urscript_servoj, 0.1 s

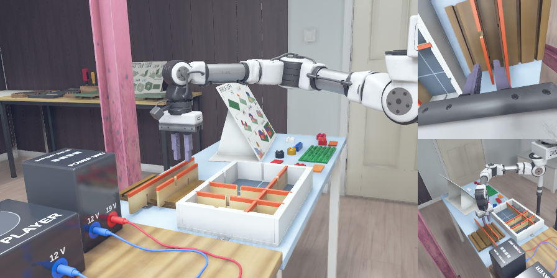R joints 20 98 -88 89 -82 93 -35, 749 230 106, 0 0 -100, 97 24 0, 24. Torso joints 518. Base. Camera 51 938 385, 63 -74 -23, -77 -64 -4
servoj([0.3567, 1.7052, -1.5276, 1.5514, -1.4375, 1.6197, -0.6145])
rq_move(199)
set_torso([0.518])
set_base([0.000, 0.000, 0.0000])

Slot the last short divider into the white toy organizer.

servoj([0.3562, 1.6862, -1.5169, 1.5525, -1.4564, 1.6300, -0.6135])
set_base([0.000, 0.000, -0.0001])
